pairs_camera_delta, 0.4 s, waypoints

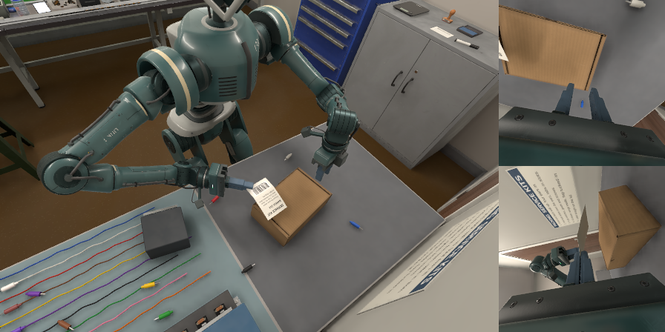R 0 62 795, 98 19 -3, -9 60 79, 0. L 231 23 826, -2 66 76, 71 -52 47, 30. Base. Camera 813, 9 -60 -79

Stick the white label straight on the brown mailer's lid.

R: position x=+91 y=+0 z=+33 rotation rx=+0.3 ry=-3.5 rz=-4.2 grip=-1 | L: position x=+0 y=+0 z=+0 rotation rx=+0.0 ry=-0.1 rz=+0.0 | base forward=+0 left=+0 turn_left=+0.0
